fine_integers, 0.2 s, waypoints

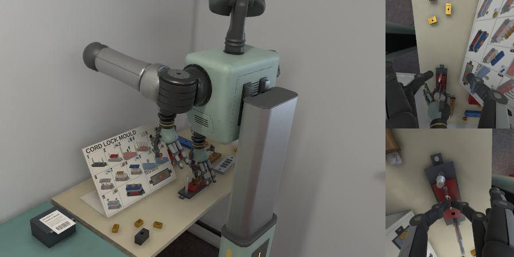R 289 -174 63, -11 2 -99, -99 6 11, 3, tips 0 -11 145, 23 83 144, 0 10 147, -23 83 144. L 304 35 233, 0 -1 -100, 99 11 0, 66, tips 0 43 145, 23 -102 129, 0 -41 147, -23 -98 133. Base. Camera -629 968 1018, 58 -68 -44, -73 -68 8
28892,-17433,6319,21010,-22395,-1335,286,0,-1065,14492,2303,8265,14355,0,990,14689,-2303,8264,14355,30404,3486,23272,20887,23419,-79,6617,0,4289,14497,2303,-10241,12928,0,-4098,14671,-2303,-9822,13302,0,0,0

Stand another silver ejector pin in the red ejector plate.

29039,-17297,6719,21006,-22395,-1328,1419,0,-1647,14498,2303,9285,13719,0,1453,14665,-2303,9284,13720,33573,11851,23272,20939,23502,72,6723,0,4369,14498,2303,-10234,12935,0,-4132,14673,-2303,-10235,12902,-59,57,2
